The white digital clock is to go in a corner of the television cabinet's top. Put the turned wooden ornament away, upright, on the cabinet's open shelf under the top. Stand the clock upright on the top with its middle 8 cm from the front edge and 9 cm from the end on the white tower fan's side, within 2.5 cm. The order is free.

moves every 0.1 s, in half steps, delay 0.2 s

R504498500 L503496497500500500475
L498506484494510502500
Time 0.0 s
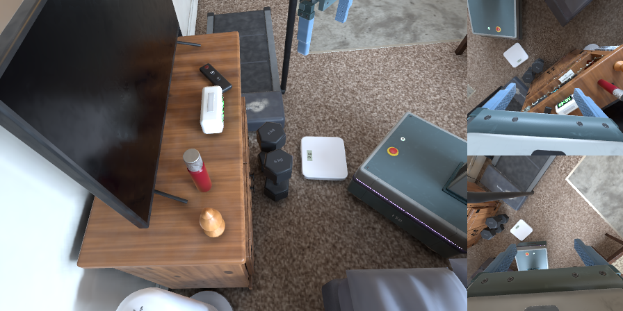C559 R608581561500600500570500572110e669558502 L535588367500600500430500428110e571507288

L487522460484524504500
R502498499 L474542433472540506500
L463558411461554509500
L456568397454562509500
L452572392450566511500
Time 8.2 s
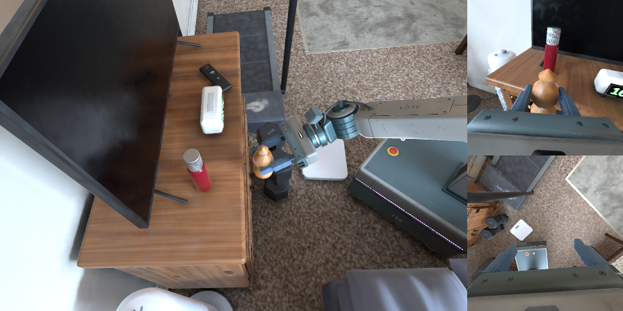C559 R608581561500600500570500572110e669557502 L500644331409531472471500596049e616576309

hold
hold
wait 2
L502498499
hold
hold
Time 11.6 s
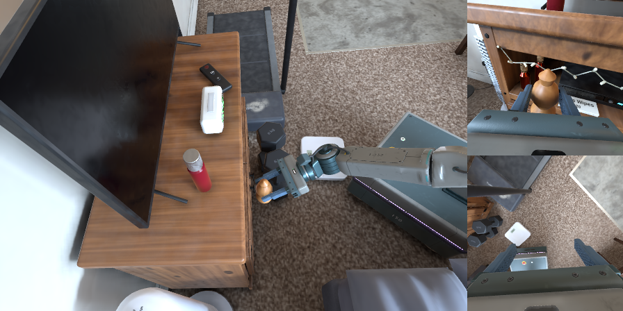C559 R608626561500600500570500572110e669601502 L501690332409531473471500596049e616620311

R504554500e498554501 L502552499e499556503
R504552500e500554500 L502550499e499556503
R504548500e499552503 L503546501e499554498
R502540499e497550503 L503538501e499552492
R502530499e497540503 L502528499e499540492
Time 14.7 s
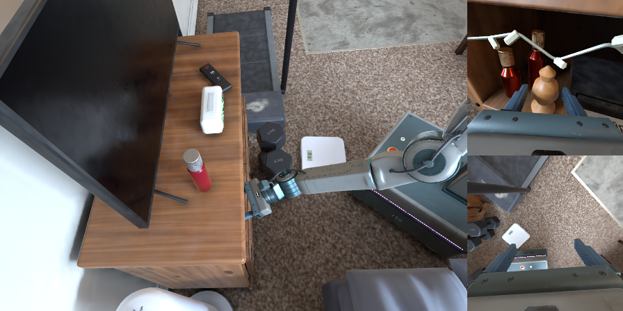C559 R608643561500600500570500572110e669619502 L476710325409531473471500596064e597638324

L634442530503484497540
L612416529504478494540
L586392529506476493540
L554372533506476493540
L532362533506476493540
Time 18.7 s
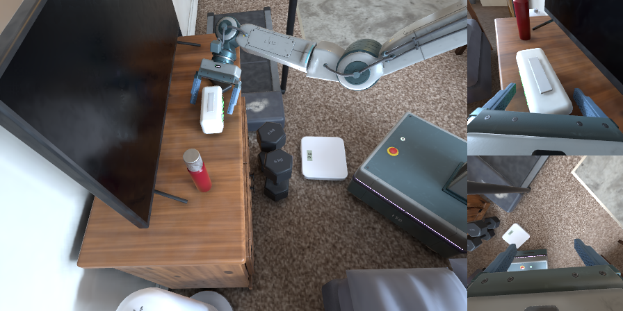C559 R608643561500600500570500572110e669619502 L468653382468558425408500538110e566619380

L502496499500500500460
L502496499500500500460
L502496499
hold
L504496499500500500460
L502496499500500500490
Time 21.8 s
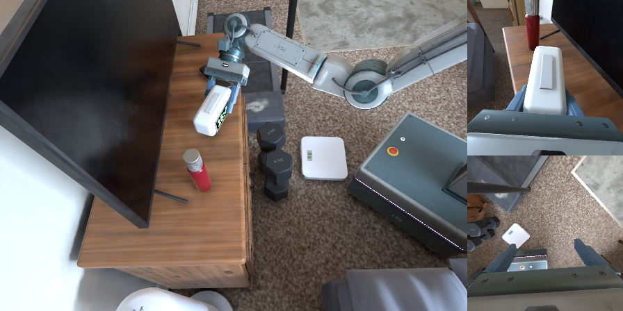C559 R608643561500600500570500572110e669619502 L475646374468557425408500539058e569625370

hold
hold
hold
L519490478499504503500
L538486455501508502500
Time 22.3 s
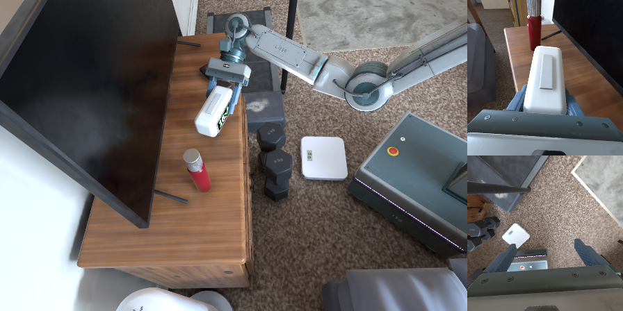C559 R608643561500600500570500572110e669619502 L475646374468557424408500539058e570626368

L559482426501512502500
L570478409501516504500
L572476393501518504500
L567476386501518502500
L556478380498516501500
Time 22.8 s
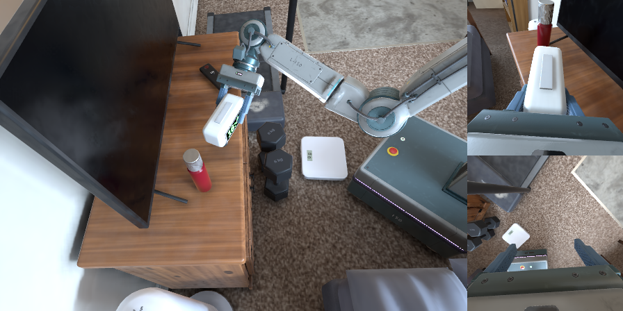C559 R608643561500600500570500572110e669619502 L484644362462557427411498545058e575630352

L546480375497516497500
L529482371495518498500
L513486368496522500500
L494496369496522500500
L477506374497518497500
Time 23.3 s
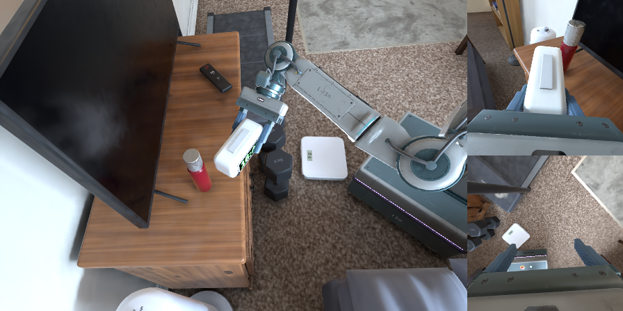C559 R608643561500600500570500572110e669619502 L493641338453557432417499556058e580619313

L457516384499514496500
L441524392501512497500
L431528400504512499500
L433528410503512501500
L448528428501512502500
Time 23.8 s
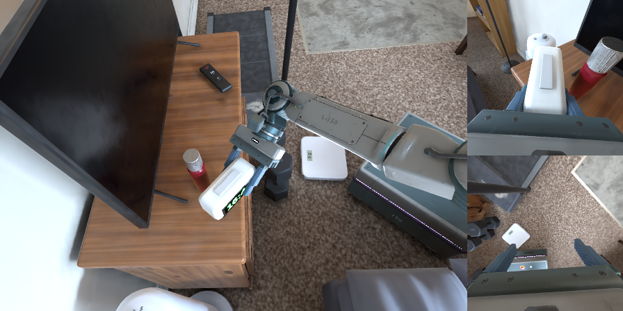C559 R608643561500600500570500572110e669619502 L485645313446557438425501566058e578587288

L466526451
R504498500 L483524472
L493522488500502500518
L500516496
hold
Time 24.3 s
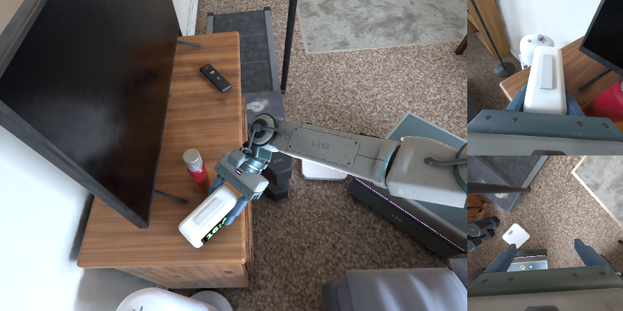C559 R608643561500600500570500572110e669619502 L476651301442557442429500570058e578585287

hold
hold
hold
hold
hold
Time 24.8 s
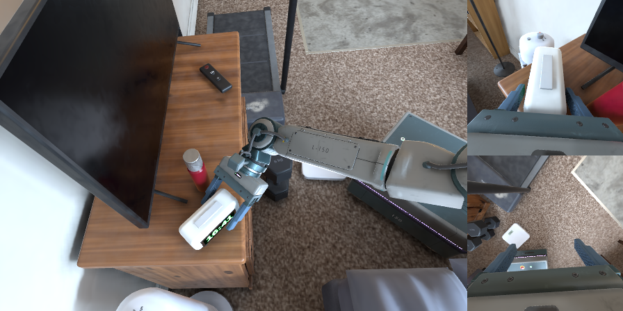C559 R608643561500600500570500572110e669619502 L475653301442557442429500570076e579588288

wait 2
L523490521
L544484543
L567478568
L584472583
L590472589
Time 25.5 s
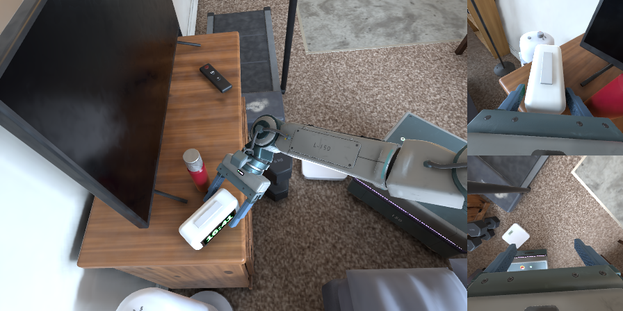C559 R608643561500600500570500572110e669619502 L478653304442557442429500571076e579587287

L590472589500498500500
L579478577
L562482560
L540486536
hold
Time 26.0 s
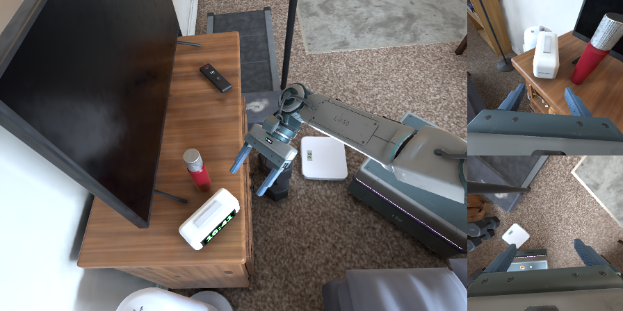C559 R608643561500600500570500572110e669619502 L494648321442557442429500570076e580586286

hold
hold
L503496501
hold
hold
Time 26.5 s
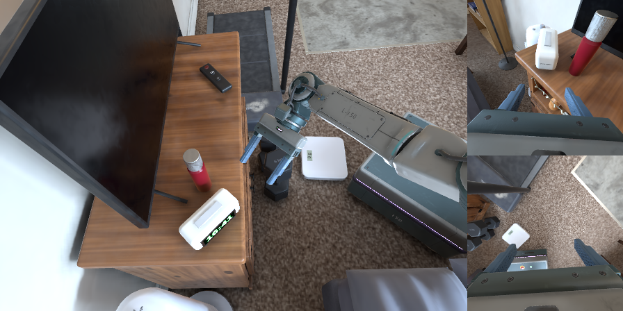C559 R608643561500600500570500572110e669619502 L499647325443557441429500570076e581589286

hold
hold
hold
hold
hold
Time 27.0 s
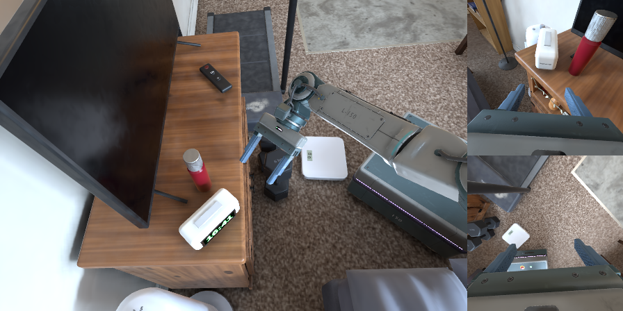C559 R608643561500600500570500572110e669619502 L499647325443557441429500570076e581589287

hold
hold
hold
hold
hold
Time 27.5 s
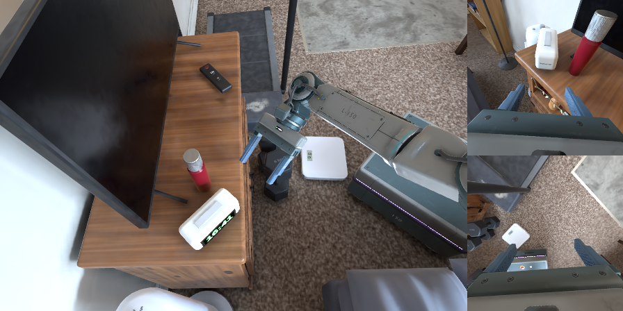C559 R608643561500600500570500572110e669619502 L499647325443557442429500570076e581589287

done
